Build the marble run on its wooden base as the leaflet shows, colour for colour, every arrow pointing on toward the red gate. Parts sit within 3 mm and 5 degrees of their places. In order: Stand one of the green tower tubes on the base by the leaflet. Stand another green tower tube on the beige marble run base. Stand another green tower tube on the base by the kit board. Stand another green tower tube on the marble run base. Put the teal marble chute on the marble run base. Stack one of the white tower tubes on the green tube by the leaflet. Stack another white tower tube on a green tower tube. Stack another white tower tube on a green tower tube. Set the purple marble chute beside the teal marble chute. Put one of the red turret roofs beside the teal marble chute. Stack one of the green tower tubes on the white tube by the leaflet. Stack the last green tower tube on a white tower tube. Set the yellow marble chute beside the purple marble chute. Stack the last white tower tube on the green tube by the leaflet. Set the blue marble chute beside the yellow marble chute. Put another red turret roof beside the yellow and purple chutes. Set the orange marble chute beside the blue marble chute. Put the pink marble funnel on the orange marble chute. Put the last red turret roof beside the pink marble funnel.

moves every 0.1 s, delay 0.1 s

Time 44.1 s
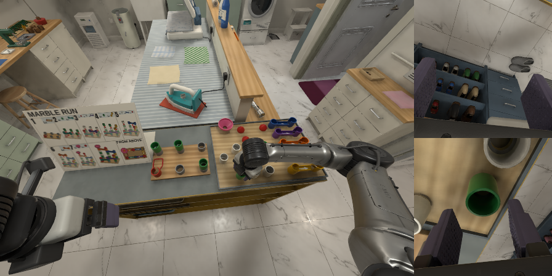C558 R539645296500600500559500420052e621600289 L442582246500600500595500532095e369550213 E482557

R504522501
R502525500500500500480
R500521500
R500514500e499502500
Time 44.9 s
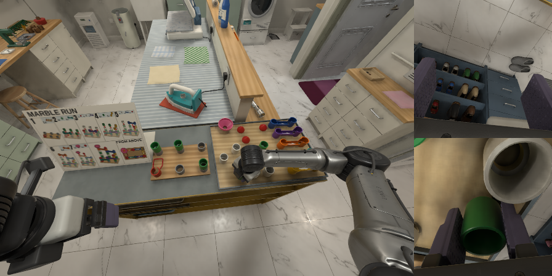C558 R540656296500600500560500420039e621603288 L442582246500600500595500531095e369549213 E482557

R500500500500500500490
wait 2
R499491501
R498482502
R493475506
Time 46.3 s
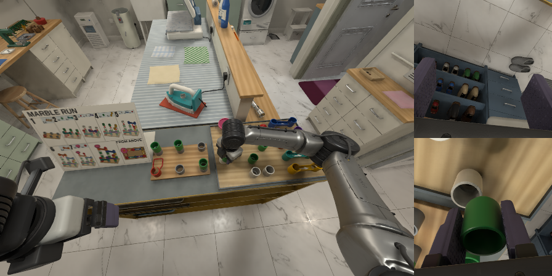C558 R518639314500600499560499420039e596600303 L442582246500600500595500531095e369549213 E482557

R457499535
R460502532
R465505528
R477508519
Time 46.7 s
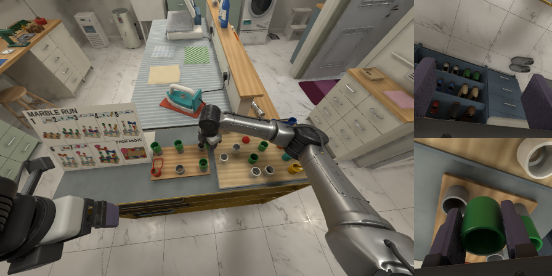C558 R500639329500600499560499420039e577599307 L442582246500600500595500531095e369549213 E482557

R488508511
R496506505
hold
hold
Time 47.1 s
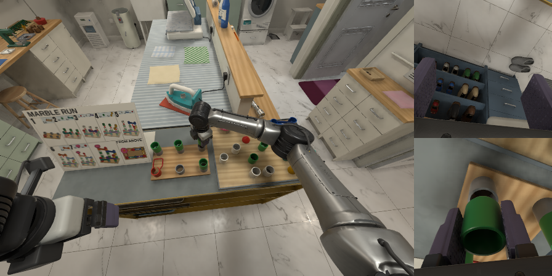C558 R495642333500600500560500420039e573600307 L442582246500600500595500531095e369549213 E482557

hold
R498505498
R497510498
R498512498
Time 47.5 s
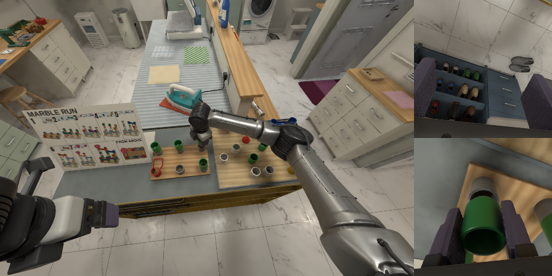C558 R494644332500600500560500420039e572601307 L442582246500600500595500532095e369549213 E482557

R499511499
R500510500
R500508500
R500505500
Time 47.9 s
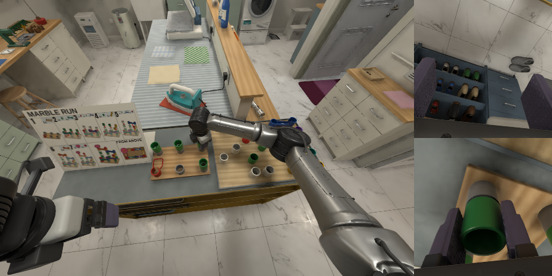C558 R494648332500600500560500420039e572603306 L442582246500600500595500532095e369549213 E482557

hold
hold
R500500500
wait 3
R500500500500500500513
hold
hold
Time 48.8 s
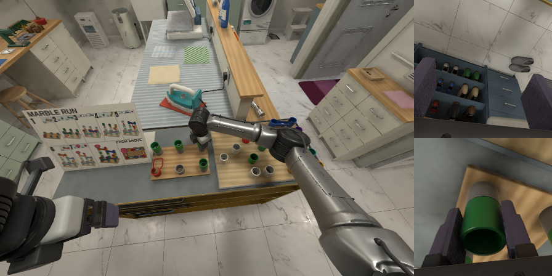C558 R494648332500600500560500420041e572603306 L442582246500600500595500531095e369549213 E482557

hold
hold
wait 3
R500492500
R501482500
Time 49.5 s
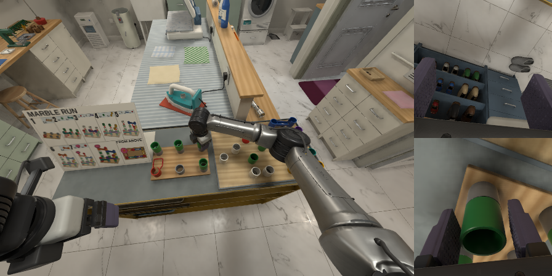C558 R494648332500600500560500420052e572603306 L442582246500600500595500531095e369549213 E482557

R504469500500501500500
R509462499500502500490
R524471498500503500500
R541487496500504500500
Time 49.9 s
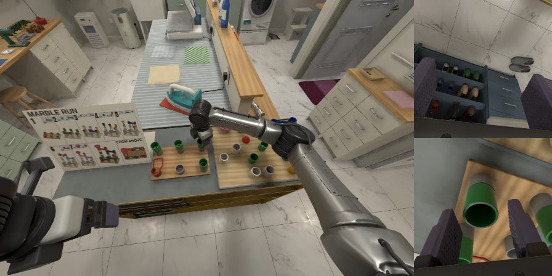C558 R497634332500600500558500419052e577598308 L442582246500600500595500531095e369549213 E482557

R552500494500506500500e550498491
R555505493500507500500e553498487
R556505494499508500500e553498483
R556506494499508499500
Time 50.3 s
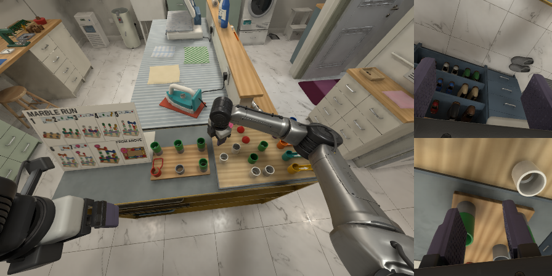C558 R520634330499600501550501414042e600597302 L442582246500600500595500531095e369549213 E482557

R555506493500508499500
R555506493500508500500
R556505494499509500500
R556505494499509500500
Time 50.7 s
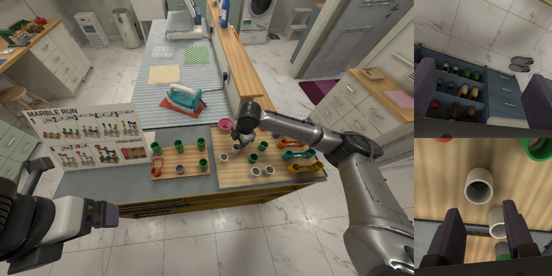C558 R544636327500600500539501408042e621595292 L442582246500600500595500531095e369549213 E482557

R555505494500509500500
R555505494500509500500
R555505494500508500500
R556505494500508500500
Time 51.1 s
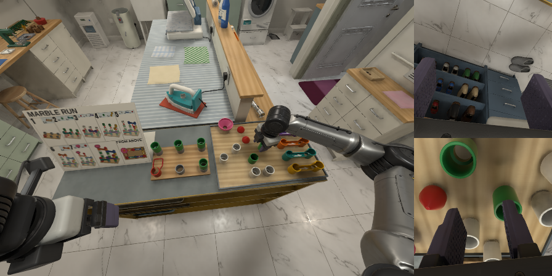C558 R568638324499600500526500403042e638588277 L442582246500600500595500531095e369549213 E482557

R556505493500508499500
R555505493500507499500
R550505495500505500500
R544504496500504500500
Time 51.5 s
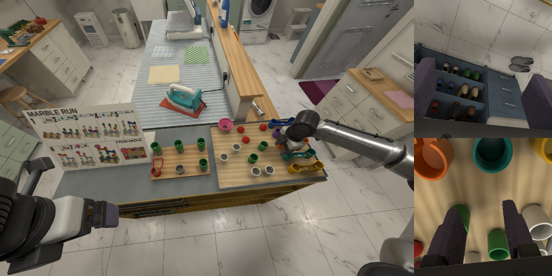C558 R593641322500600500515500401042e650578263 L442582246500600500595500531095e369549213 E482557

R532503496500503500500
R519502497
R508501499
R503500500
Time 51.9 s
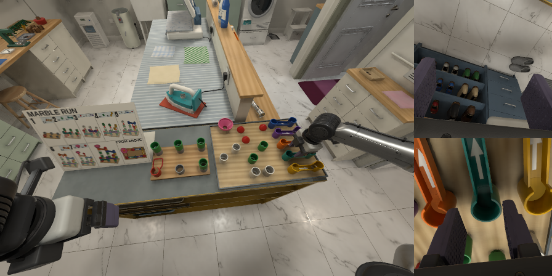C558 R605642320500600500512500401042e653573258 L442582246500600500595500531095e369549213 E482557

hold
hold
hold
R505503501
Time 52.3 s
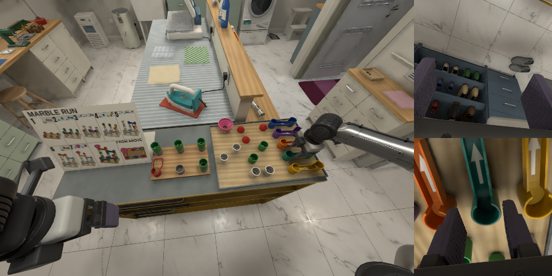C558 R605642320500600500512500401042e653573258 L442582246500600500595500531095e369549213 E482557

R512507501
R518510501
R520512502
R516516501
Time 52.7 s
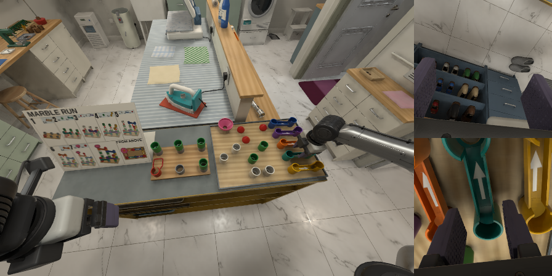C558 R612646321500600500512500401042e653572256 L442582246500600500595500531095e369549213 E482557

R509520500
R503524500
R500525500500500500474
R500519501
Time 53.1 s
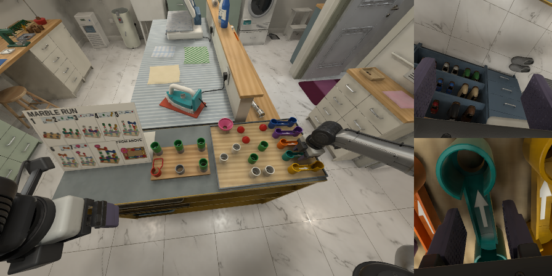C558 R614656321500600500512500401042e653575258 L442582246500600500595500531095e369549213 E482557

R500512500
hold
R500501500
R500500500500500500468
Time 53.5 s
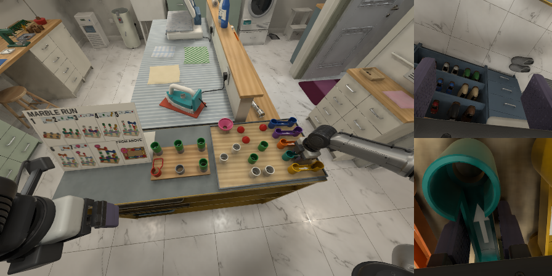C558 R614659321500600500512500401024e652577258 L442582246500600500595500531095e369549213 E482557

hold
hold
hold
R499492500
R495483500500499500500
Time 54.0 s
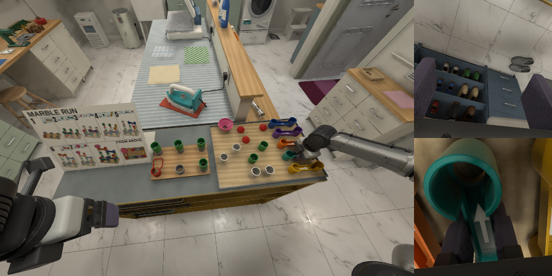C558 R614659321500600500512500401023e652576258 L442582246500600500595500531095e369549213 E482557

R483474500500497500500
R469469499500492500500
R455473498500483500500
R445480498500475500500e488512522
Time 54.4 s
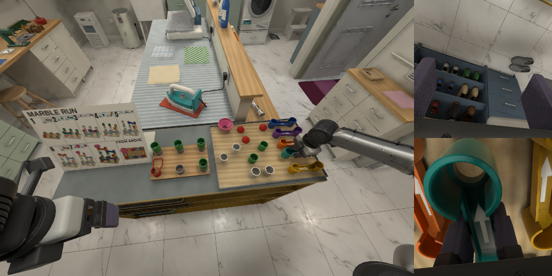C558 R605647321500600500521500402023e651576260 L442582246500600500595500531095e369549213 E482557

R441488497499470500500e483518528
R440491498500467500500
R441494497500465500500
R441494497500463500500
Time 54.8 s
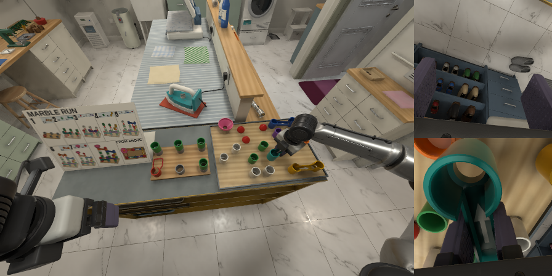C558 R579642320500600500563500423023e642585273 L442581246500600500595500531095e369549213 E482557

R442495498500462500500
R443494498499462500500
R445494498499463500500
R446495498500463501500e461510530
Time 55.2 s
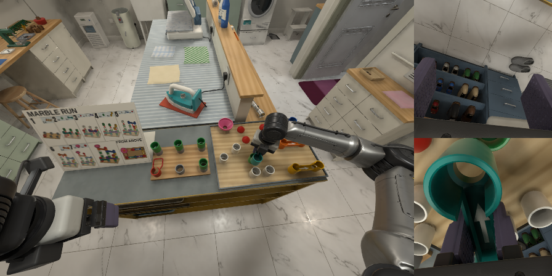C558 R554639318500600500595499470023e626593288 L442581246500600500595500531095e369549213 E482557

R447495497500462501500e460507528
R448495497500462500500e456506527
R447495497500462500500e453506525
R446494498500463500500e452502523
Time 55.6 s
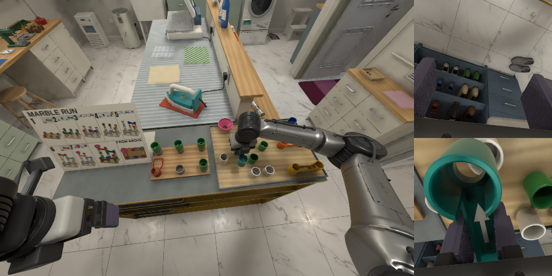C558 R531637317500600500596500527023e607596299 L443582246500600500595500531095e369549213 E482557

R445494498500463501500
R445494498500462501500
R444495497500462500500
R442494497501463500500
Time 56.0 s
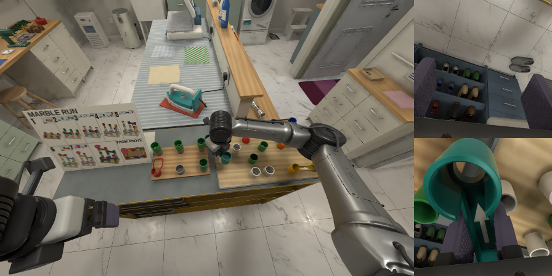C558 R507635316500600499566500575023e584596307 L442582246500600500595500531095e369550213 E482557

R440494497501464501500
R440494497500465501500
R443500498500468500500
R448508498500472500500
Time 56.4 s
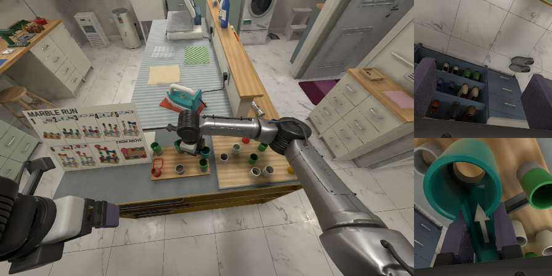C558 R481633314500600499519500598023e559594309 L442582246500600500595500531095e369550213 E482557

R461519498500478501500
R475527499501485501500e477507494
R489525500e488507496
R497517500500498500500
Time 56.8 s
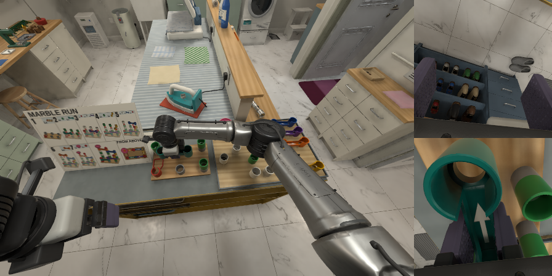C558 R465641313500600500489500599023e546595307 L442582246500600500595500532095e369549213 E482557

R500509501
hold
hold
R501500500
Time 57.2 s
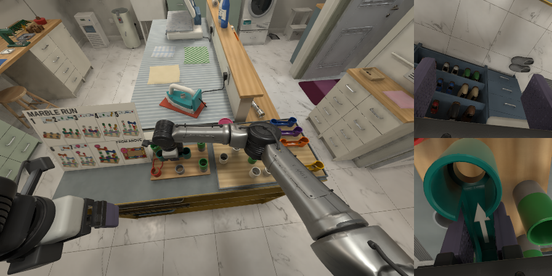C558 R465645314500600500488500599023e546597306 L442582246500600500595500531095e369549213 E482557

hold
hold
R495500492
R489501483
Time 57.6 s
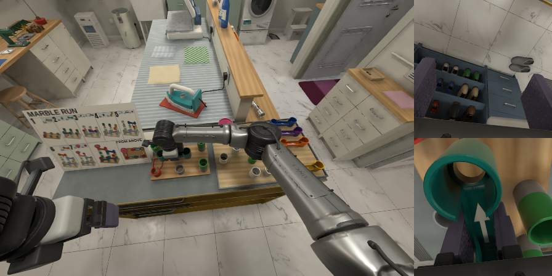C558 R464645312500600500489500599023e546597306 L443582246500600500595500531095e369549213 E482557

R484502474
R482503471
R486505478
R491507487
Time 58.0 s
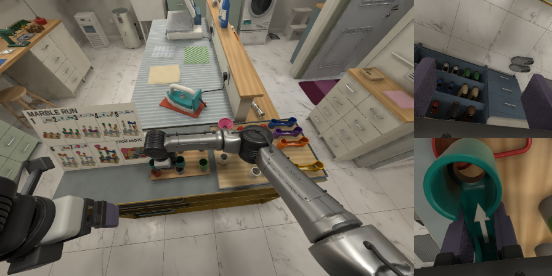C558 R458646302500600500488500599023e540599304 L442582246500600500595500531095e369549213 E482557

R496509494
R499510498
R501510500
R500508500
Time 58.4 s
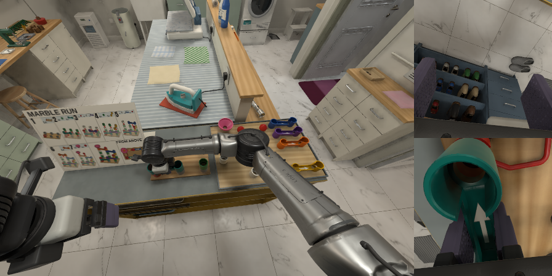C558 R457650300500600500488500599023e538601302 L442582246500600500595500531095e369549213 E482557

R500505500
R500502500
hold
hold
R500500500
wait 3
R500500500500500500519
hold
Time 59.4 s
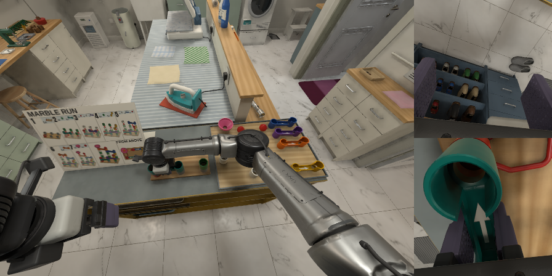C558 R457651300500600500488500599023e538602302 L442582246500600500595500532095e369549213 E482557

hold
hold
hold
hold
